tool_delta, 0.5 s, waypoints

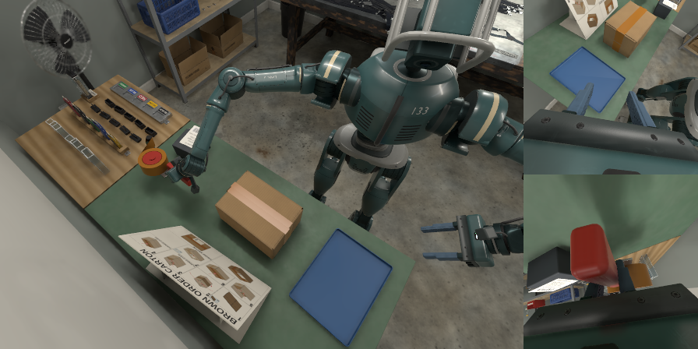R -370 852 546, -60 72 36, -63 -14 -76, 22. L 413 679 203, -69 70 17, 23 0 97, 60. Base. Camera 1830, -3 85 52, 100 3 0

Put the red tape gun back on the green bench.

R537492569507497484478 L499500501500500500500 B500500500
